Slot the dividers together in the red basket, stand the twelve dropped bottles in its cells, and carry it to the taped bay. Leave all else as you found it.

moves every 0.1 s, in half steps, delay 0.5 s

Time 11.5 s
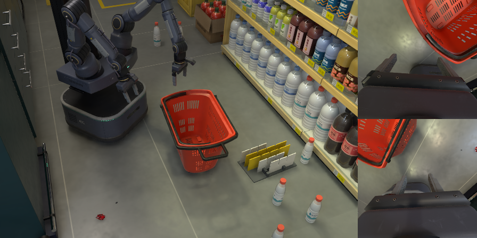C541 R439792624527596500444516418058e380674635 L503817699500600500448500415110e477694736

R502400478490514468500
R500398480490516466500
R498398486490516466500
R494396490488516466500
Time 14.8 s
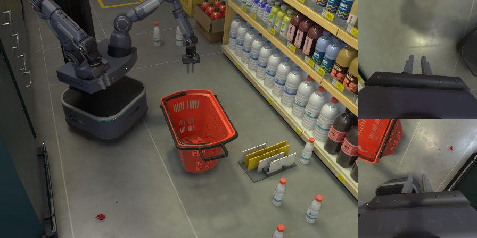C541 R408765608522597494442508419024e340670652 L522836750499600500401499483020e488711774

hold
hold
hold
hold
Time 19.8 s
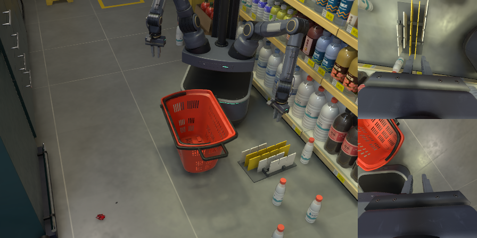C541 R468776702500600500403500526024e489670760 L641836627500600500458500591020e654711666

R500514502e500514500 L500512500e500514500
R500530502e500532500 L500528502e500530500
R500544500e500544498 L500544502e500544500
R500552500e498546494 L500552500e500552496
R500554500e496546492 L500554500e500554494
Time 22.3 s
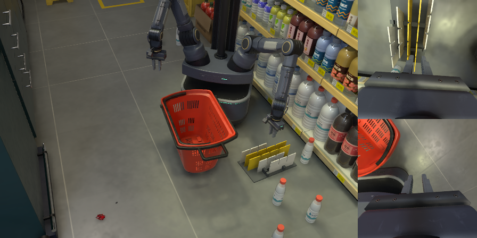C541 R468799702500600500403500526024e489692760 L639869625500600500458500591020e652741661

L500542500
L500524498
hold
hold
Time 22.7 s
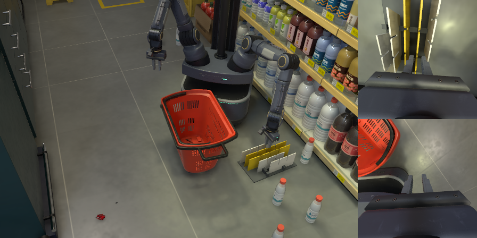C541 R468799702500600500403500526024e489692760 L636887623500600500458500591020e649758654

L500498500500500500480
hold
hold
hold
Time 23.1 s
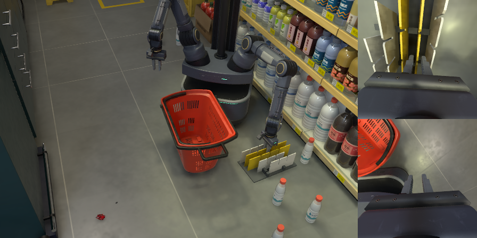C541 R468799702500600500403500526024e489692760 L636896623500600500458500591020e648766653

hold
hold
hold
hold
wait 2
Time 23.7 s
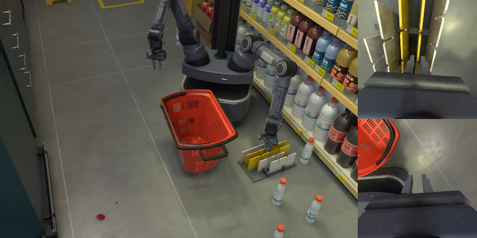C541 R468799702500600500403500526024e489692760 L636896623500600500458500591008e648766653

L500498502
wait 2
L500498500
hold
L500494500
L500472500
L500444500
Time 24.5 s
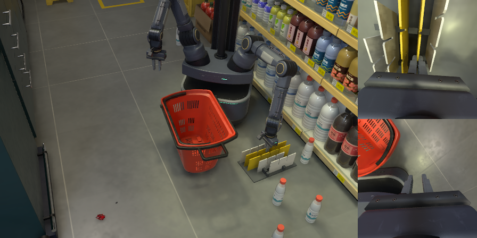C541 R468799702500600500403500526024e489692760 L636896623500600500458500591003e648766653

L500414500
L500396500
L500388500500498500500
L498382500500494500500
L494382504500484500500
L490384506502474500500
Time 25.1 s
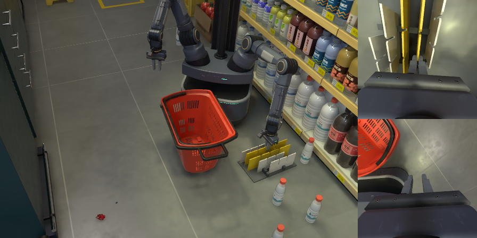C541 R468799702500600500403500526024e489692760 L636893623500600500458500591003e648761653

L484388508502470500500
L476388508500470500500e492424550
L466390510500470500500e486428550
L460394512500470500500
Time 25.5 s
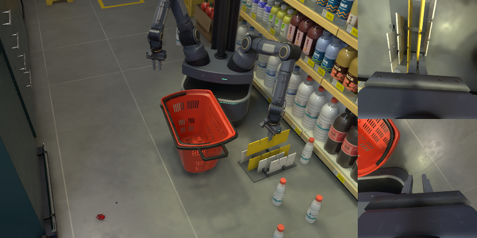C541 R468799702500600500403500526024e489692760 L636872623500600500457500590003e649742659

L452396512500468502500
L448402514500468502500
L438404515500468500500
L430408515500468500500
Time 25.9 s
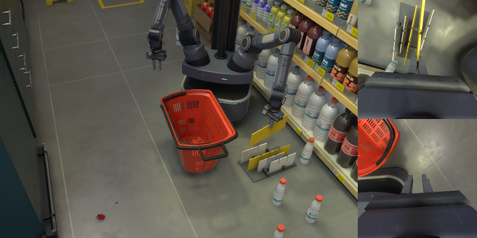C541 R468799702500600500403500526024e489692760 L632845624500600500440501580003e648723669

L422416513502466500500
L416426511502466500500
L408434511500466500500
L402444509498466502500
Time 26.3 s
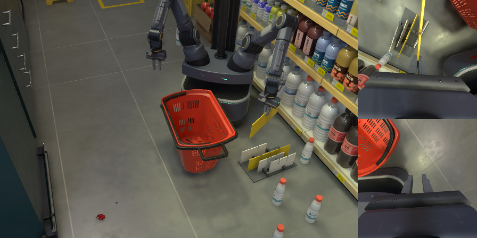C541 R468799702500600500403500526024e489692760 L623824627500600499423500564003e643710680

L396456507500464502500
L394466505500464500500
L386474505500464500500
L386484503500466500500
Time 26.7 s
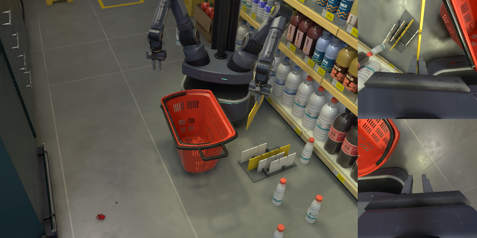C541 R468799702500600500403500526024e489692760 L607806630500600500410500544003e636702687

L386494499500466502500
L386502497500468502500
L388508497500468502500
L386514497498468500500
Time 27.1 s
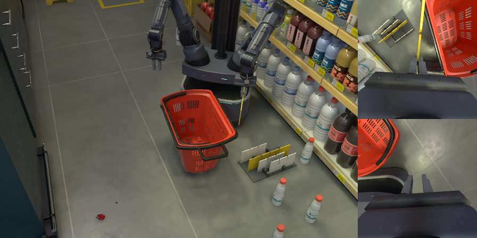C541 R468799702500600500403500526024e489692760 L586796631500600500402500520003e627701686

L388518495498472500500
L386522493498478500500
L388524493500486502500e418552475
L396522495e424556479
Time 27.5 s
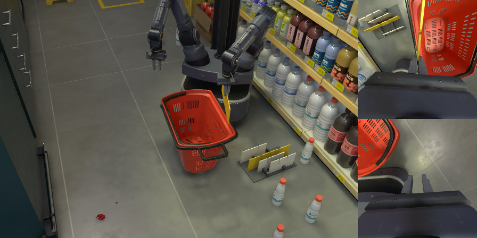C541 R468799702500600500403500526024e489692760 L562795631500600500400500496003e613703681

L412518495e434552485
L434512497
L466506498
L488502500
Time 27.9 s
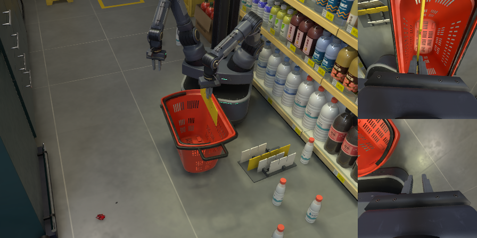C541 R468799702500600500403500526024e489692760 L538799630501600500403501476003e594711676

hold
hold
hold
hold
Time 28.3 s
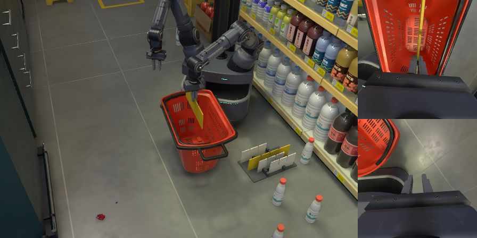C541 R468799702500600500403500526024e489693760 L520803629500600500404501474003e580721673

L504498500
hold
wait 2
L500524500
L500556500
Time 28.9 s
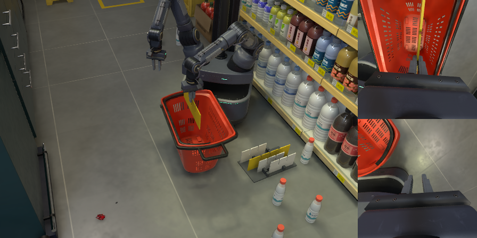C541 R468799702500600500403500526024e489693760 L518803629500600500403500474003e579722673

L500590500
L498602500
L500614502
L500610500
L500610500
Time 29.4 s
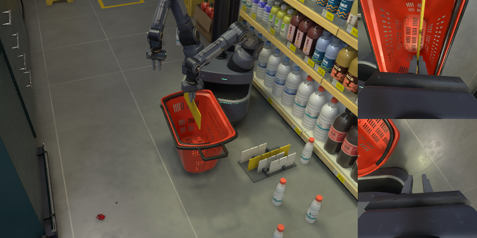C541 R468799702500600500403500526024e489692760 L519804629500600500403500474003e579722673

L500614502
L500614500
L500614500
L500610500
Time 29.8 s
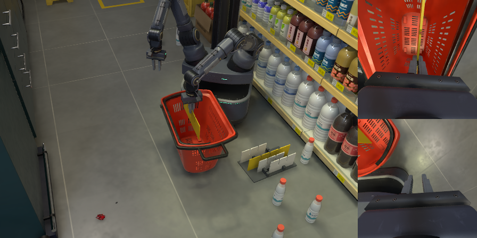C541 R468799702500600500403500526024e489693760 L518825629500600500403500474003e575731669

L500610500e484588488
L500612500e488596490
L500608500
L500592500
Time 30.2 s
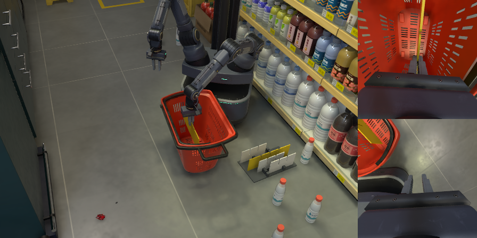C541 R468799702500600500403500526024e489693760 L518849629500600501403500474003e570744665

L502572500
L500544500
L500522500498500500519
hold
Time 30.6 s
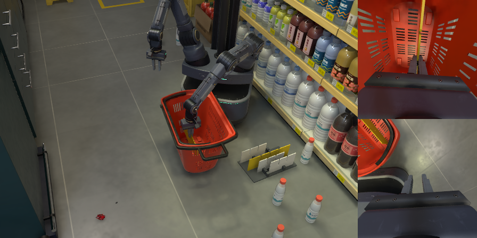C541 R468799702500600500403500526024e489693760 L518873629500600501403500474003e566763663

hold
hold
hold
hold
